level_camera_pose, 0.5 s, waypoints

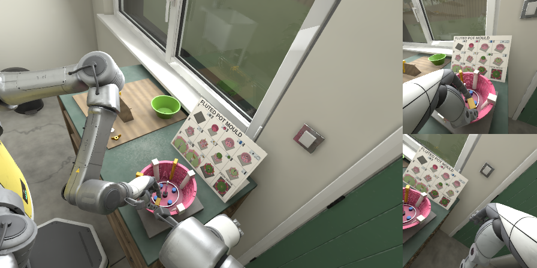R 135 534 171, 0 100 0, 79 0 62, 104, tips 9 -10 133, 25 112 135, 6 113 135, -11 113 131. L -1 682 334, 49 87 -10, -19 0 -98, 10, tips 16 -33 134, 16 -69 135, 7 -48 68, -11 -47 60. Base. Camera 867, 15 70 70, 98 -22 0
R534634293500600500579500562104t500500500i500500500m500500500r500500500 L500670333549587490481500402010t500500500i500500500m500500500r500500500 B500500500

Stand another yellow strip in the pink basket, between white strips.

L500675333550586490479501402000t502465485i507534484m500501500r500501500
